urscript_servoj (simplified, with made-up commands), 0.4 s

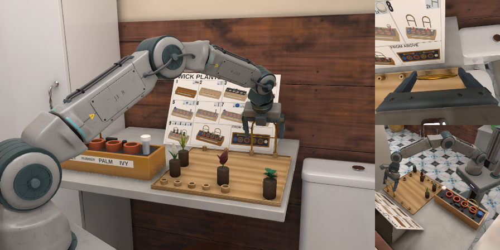R joints 6 55 -7 55 29 47 -46, 831 -64 92, 47 19 -86, 37 -93 0, 104. Torso joints 491. Camera -190 -641 427, 72 65 -25, 67 -75 -2
servoj([0.0978, 0.9598, -0.1302, 0.9625, 0.5084, 0.8125, -0.8019])
rq_move(14)
set_torso([0.491])

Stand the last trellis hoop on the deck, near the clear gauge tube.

servoj([0.0977, 0.9615, -0.1297, 0.9622, 0.5084, 0.8112, -0.8020])
rq_move(107)
